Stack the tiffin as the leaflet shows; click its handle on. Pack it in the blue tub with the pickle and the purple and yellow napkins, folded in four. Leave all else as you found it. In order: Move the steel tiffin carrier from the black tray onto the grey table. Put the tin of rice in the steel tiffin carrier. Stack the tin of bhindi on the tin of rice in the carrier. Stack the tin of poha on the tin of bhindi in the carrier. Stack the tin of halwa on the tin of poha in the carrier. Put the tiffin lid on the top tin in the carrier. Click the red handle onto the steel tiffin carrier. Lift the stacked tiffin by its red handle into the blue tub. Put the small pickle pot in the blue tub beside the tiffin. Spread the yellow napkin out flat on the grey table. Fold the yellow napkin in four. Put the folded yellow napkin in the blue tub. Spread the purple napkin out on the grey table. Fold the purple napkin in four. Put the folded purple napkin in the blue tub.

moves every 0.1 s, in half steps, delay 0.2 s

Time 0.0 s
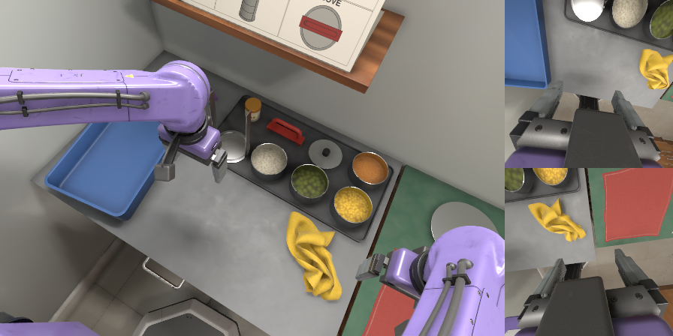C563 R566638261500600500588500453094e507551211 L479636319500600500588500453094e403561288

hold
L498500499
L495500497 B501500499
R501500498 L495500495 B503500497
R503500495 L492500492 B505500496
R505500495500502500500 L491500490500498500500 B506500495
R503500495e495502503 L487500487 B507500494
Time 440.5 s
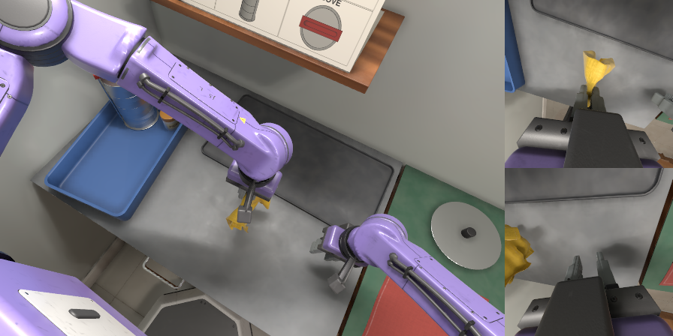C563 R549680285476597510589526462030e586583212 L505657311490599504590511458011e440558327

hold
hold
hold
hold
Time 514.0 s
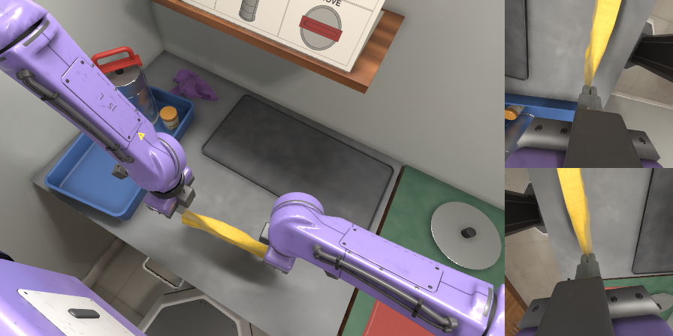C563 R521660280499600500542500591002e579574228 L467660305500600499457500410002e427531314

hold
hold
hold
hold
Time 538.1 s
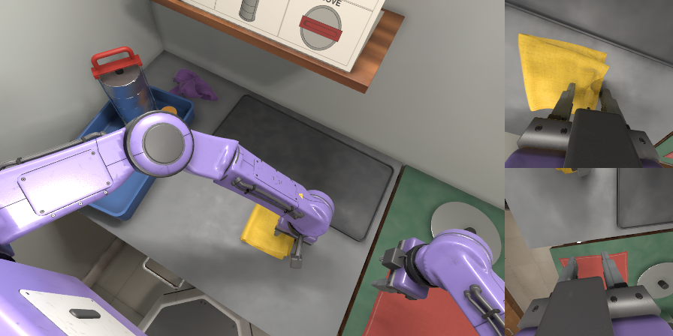C563 R577664270493600504548500588046e587581189 L533698299492600503591508459051e469595307

L495500503
L493500504500500500494
L493500504
L493502504500500500493
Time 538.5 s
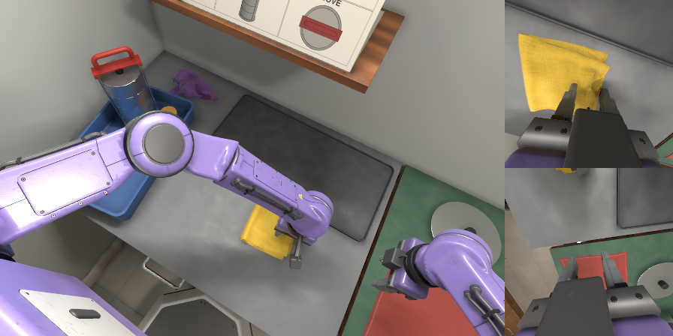C563 R576664270493600504548500588046e587581189 L533698299492600504591509459045e469595307

L493504504
L491504504500500500493
L491506504
L490504502500500500494
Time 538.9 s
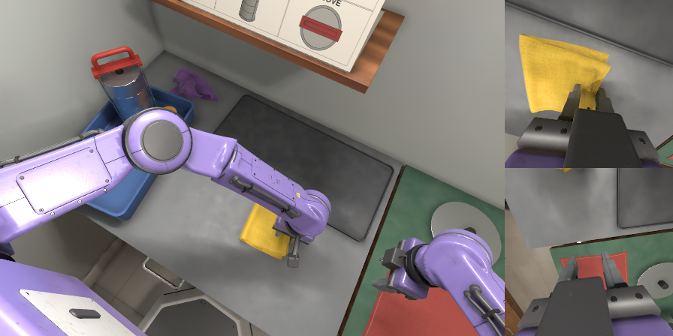C563 R576664270493600504548500588046e587581189 L531699299492600504591509459025e469594308

L489504505
L489504505500500502493
L489504505
L490504502500500500495
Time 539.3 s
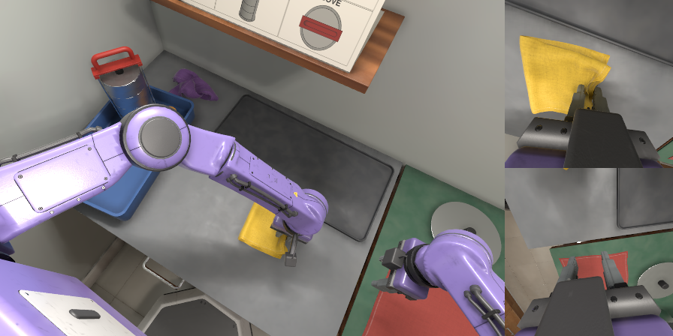C563 R576664270493600504548500588046e587581189 L530699300493600504591508459014e468593309

L492506502500500500500
L493506504
L493504504
L493504504500500500496
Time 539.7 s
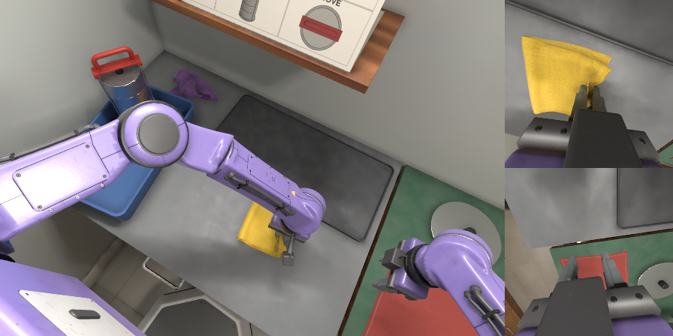C563 R576664270493600504548500588046e587581189 L529699300493600504591508459012e468593310

hold
L495506503
L493506504
hold
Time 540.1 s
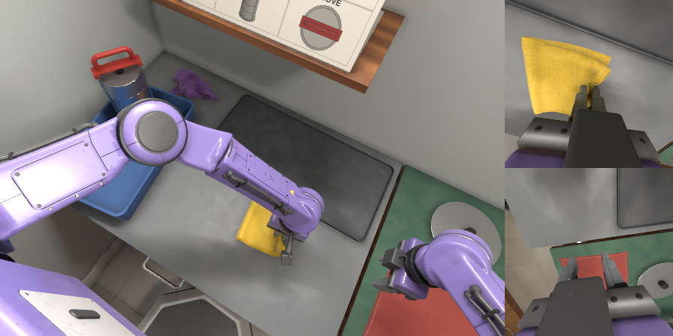C563 R576664270493600504548500588046e587581189 L528699301493600504591508459012e467592310

hold
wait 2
L498498500
L496494501500500502500
L495486503
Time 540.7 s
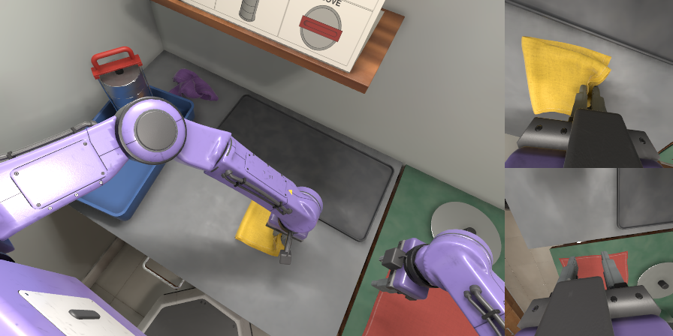C563 R576664270493600504548500588046e587581189 L528699301493600504591508459012e467592311

L493480504500500502500
L493474504500500502500
L495472503
L494472501501500504500
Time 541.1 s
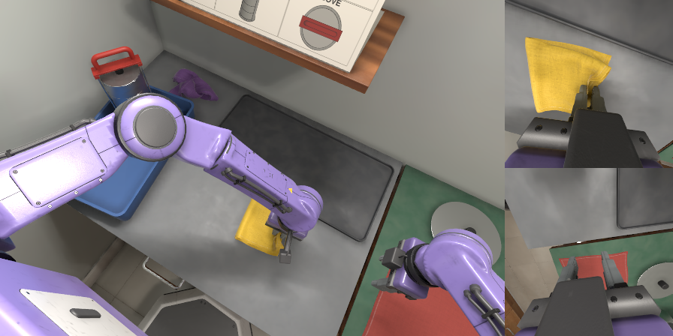C563 R577664270493600504548500588046e587581189 L527697301492600504591509459012e467590311

L495472503
L494476501
L497480503
hold
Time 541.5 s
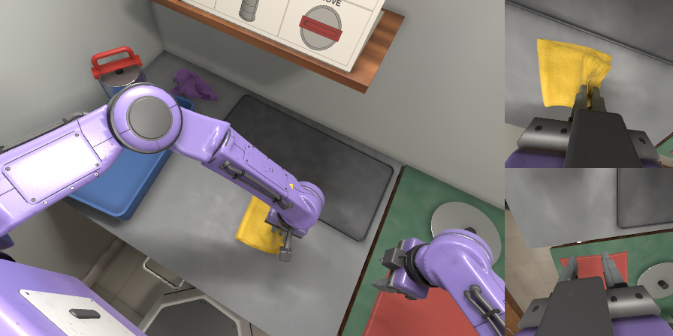C563 R576664270493600504548500588046e587581189 L526692302491599504591510459012e466586312

L498494500
hold
hold
hold
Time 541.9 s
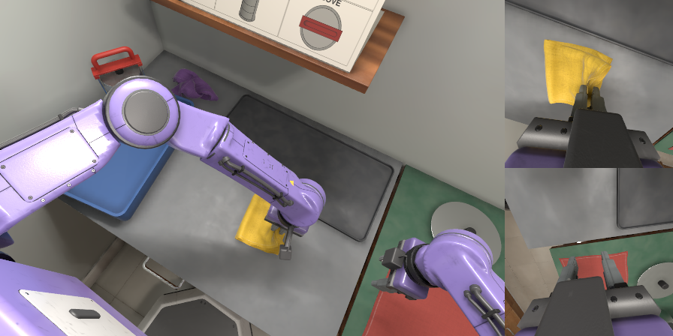C563 R576664270493600504548500588046e587581189 L526690302490599504591511459012e466584313

L502504500
L504510499
L507518496
L509526494
L511530493e504534491
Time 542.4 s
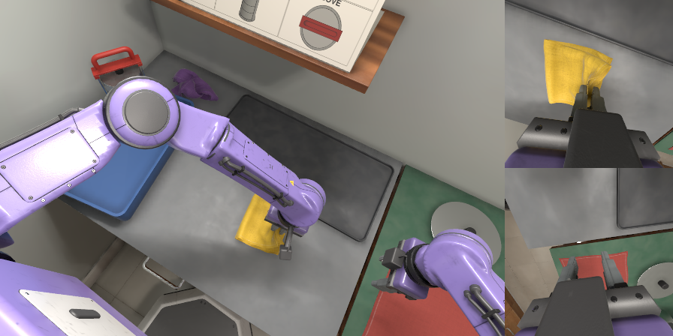C563 R576664270493600504548500588046e587581189 L526690302490599504591511459012e466584313

L511528493500500500519e507534488
L511522493500500498500
L513514495499500496500
L513506495499502494500
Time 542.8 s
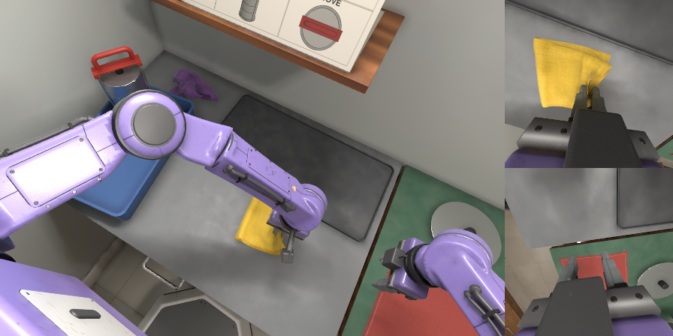C563 R577664270493600504548500588046e587581189 L527694301490599504591511459012e467589311

L513502493497500495500
L516498490497500495500
L520498489497500495500
L525498486
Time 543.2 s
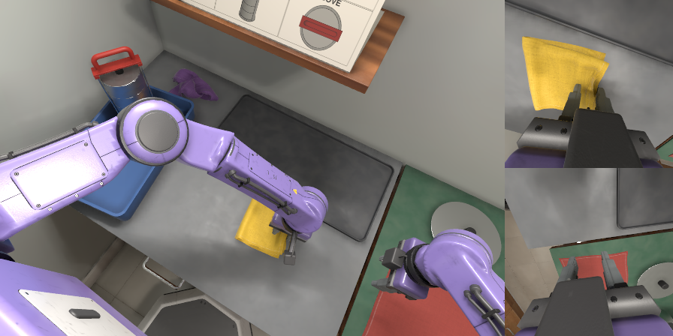C563 R577664270493600504548500588046e587581189 L530697300492600503591509459031e468591310

L527496485499502494510
L526488488499504496500
L521476493499506496500
L514466499500510498500
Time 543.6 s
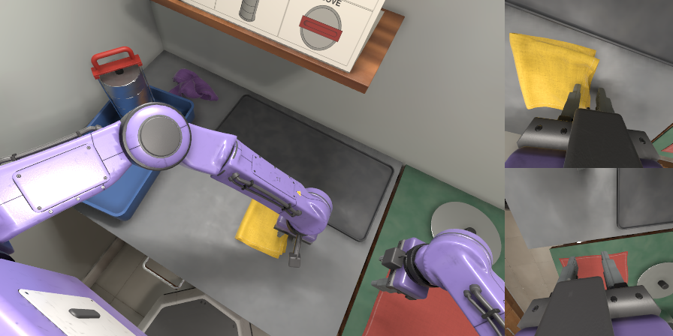C563 R576664270493600504548500588046e587581189 L533696298495600502591506459041e469592308

L507462504500516498504
L498468511498524499500e486482520
L494474516498532499500e481490525
L486484520498540499500
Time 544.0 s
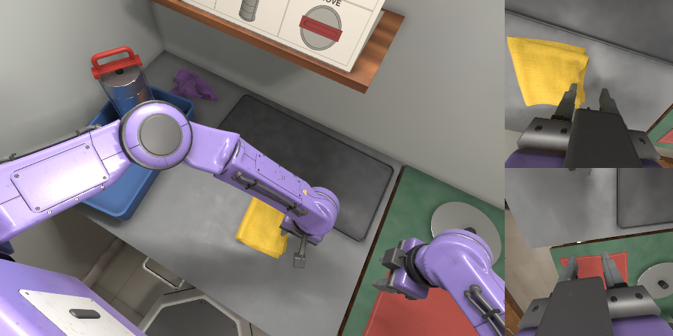C563 R577664270493600504548500588046e587581189 L536692297496600502589504454045e469590308

L485486522498544499500
L481490525498548499500
L483490525498548499500
L483490525500548498500
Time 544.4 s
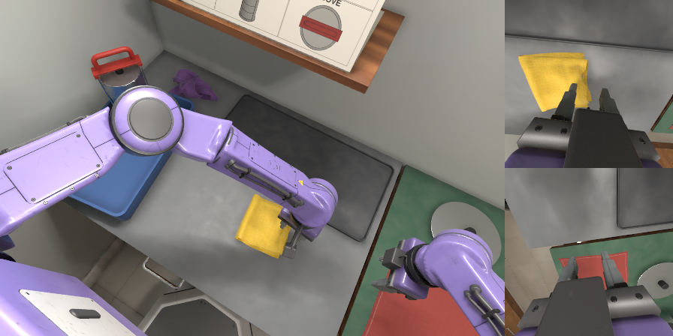C563 R576664270493600504548500588046e587581189 L535688300498600501577502437045e466588312

L483490525500548500500e473502525
L483490525498548500500e471504525
L481492525498548500500
L483492525498548499500
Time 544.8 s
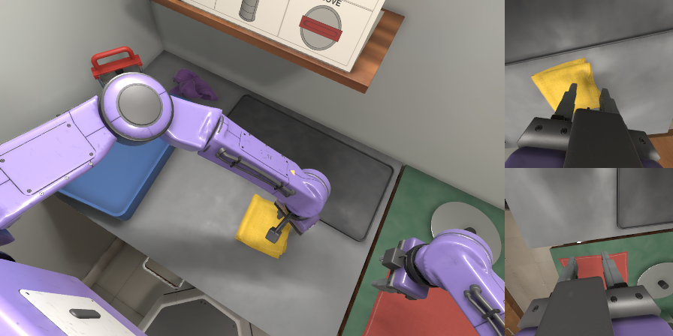C563 R576664270493600504548500588046e587581189 L532687304499600501560501420045e462587316

L483492523498548499500
L485496522498548499500
L486498520498546500500
L486502520498548500500
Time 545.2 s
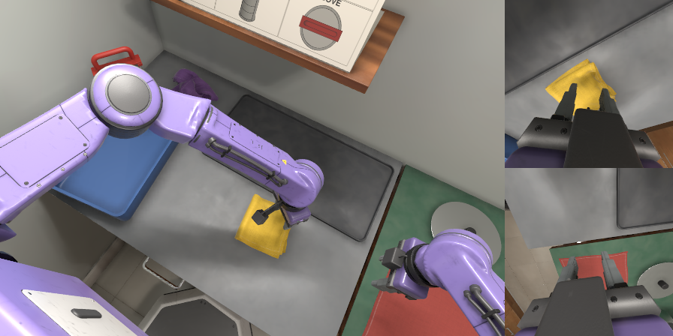C563 R576664270493600504548500588046e587582189 L529685308500600500532500405045e458587320

L488502519498548500500e479518513
L486502520498548500500e479518513
L488502519498548500500
L486502520498548500500
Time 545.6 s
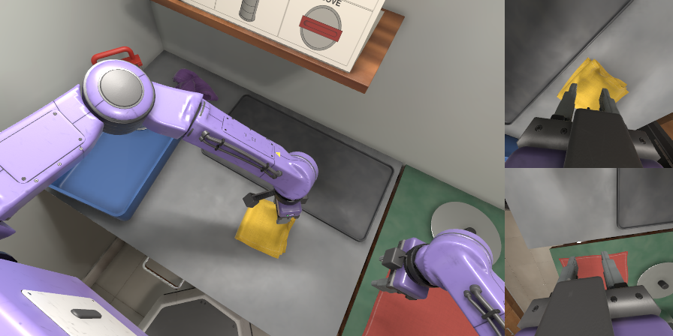C563 R577664270493600504548500588046e587582189 L527685312500600499505499400045e455588323

L488502519498548500500
L486502520498546500500
L488502517498544500500
L489502515498538500500
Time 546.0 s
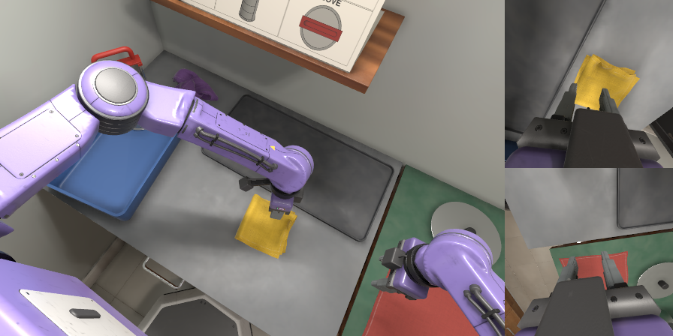C563 R576664270493600504548500588046e587581189 L525685315499600498477498403045e452591324

L493502512498530500500
hold
hold
hold
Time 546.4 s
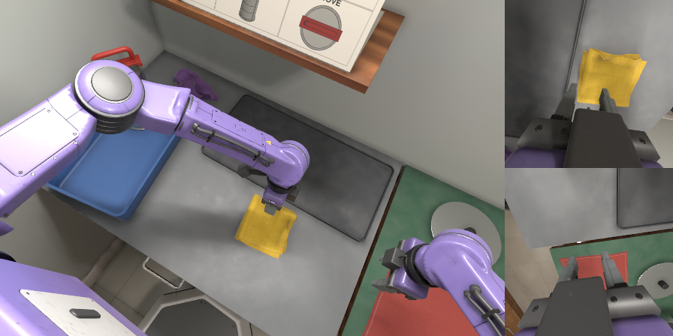C563 R576664270493600504548500588046e587581189 L523686318498600497456496410045e450592325

hold
L500502500
L500506500
L502514500e499516496
L504520499
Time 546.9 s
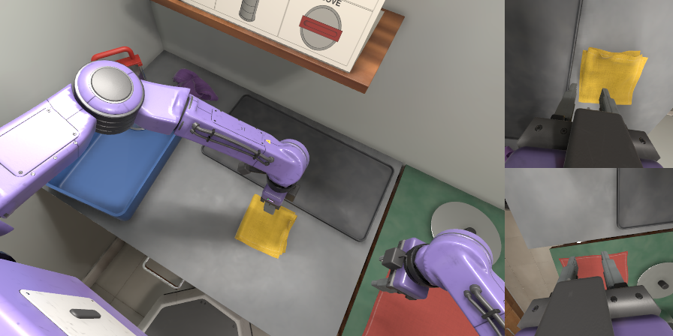C563 R576664270493600504548500588046e587581189 L523686318498600497453496412045e450592325

L504526499
L504530501
L506534501500498498500
L506534501
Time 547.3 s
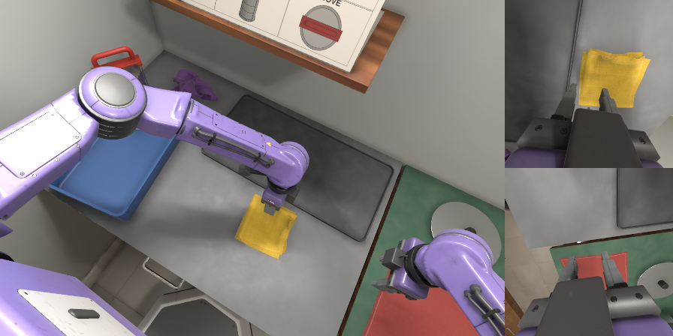C563 R577664270493600504548500588046e587581189 L523689318498600497453496412045e450595324

L506532499
L504528501500498500500
L504520501
L502514500
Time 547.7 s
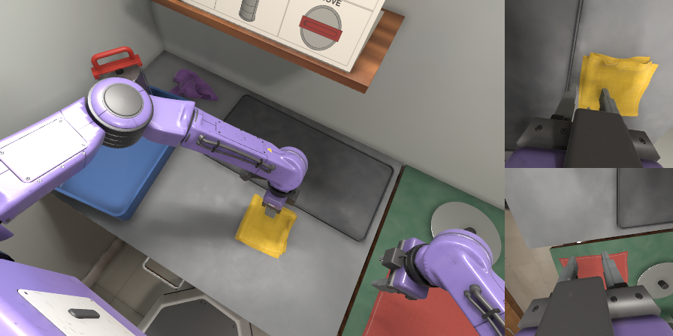C563 R577664270493600504548500588046e587581189 L524694318498600496454496411045e452598323

L502508500
hold
hold
hold
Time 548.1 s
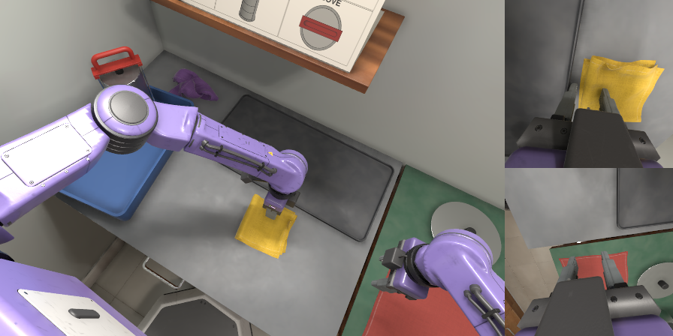C563 R577664270493600504548500588046e587581189 L525697318498600496454496411045e453600321

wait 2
L500504500
hold
L500506498
L500506498
L500506498
